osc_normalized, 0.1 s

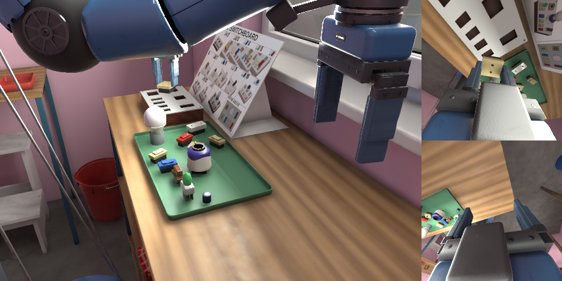R 570 -295 279, 0 0 -100, 0 -100 0, 94. L 383 382 140, 0 0 -100, 85 -53 0, 44. Base. Camera 356 -625 457, 14 87 -46, 99 -17 -2

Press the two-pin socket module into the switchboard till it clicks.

[0.000, 0.000, 0.000, 0.000, 0.000, 0.000, -1.00, -0.050, 0.163, -0.028, 0.002, -0.001, 0.193, 0.28, 0.000, 0.000, 0.000]
